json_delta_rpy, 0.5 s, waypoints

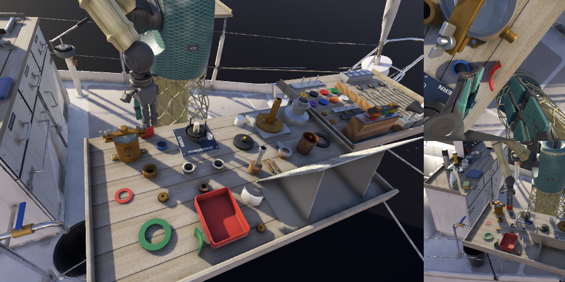R 506 -327 94, 0 0 -100, -98 -20 0, 46. Base. Camera 1131 -470 629, -57 41 -71, 48 87 12

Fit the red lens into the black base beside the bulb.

{"arm": {"position": {"x": 0.9, "y": 0.2, "z": -37.1}, "rotation": {"roll": 0.0, "pitch": 0.0, "yaw": 0.1}, "grip": 0.27}}
